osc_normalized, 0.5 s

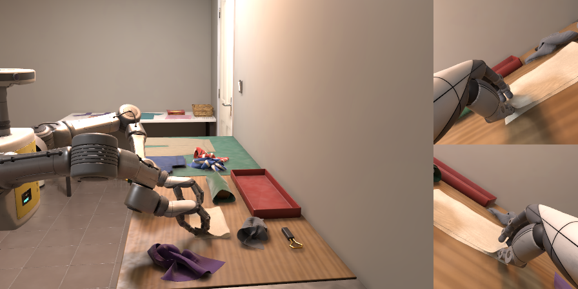R 681 -98 25, 44 13 -89, 89 6 45, 12, tips 16 38 133, 25 65 135, 5 66 136, -11 65 131. L 681 117 24, 44 -13 -89, -89 5 -45, 12, tips 16 -37 134, 25 -64 135, 7 -65 135, -11 -66 132. Base. Camera 601 -1314 571, 11 97 -21, 99 -11 1

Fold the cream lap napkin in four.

[-0.053, 0.001, 0.008, -0.043, 0.125, -0.016, 0.57, -0.002, 0.006, 0.005, 0.001, -0.006, 0.000, 0.005, -0.008, -0.006, 0.000, 0.008, 0.000, -0.056, -0.002, 0.005, 0.036, 0.109, 0.022, 0.57, 0.000, 0.000, 0.000, -0.001, 0.002, 0.000, 0.000, 0.000, 0.000, 0.000, -0.022, 0.002, 0.000, 0.000, 0.000]
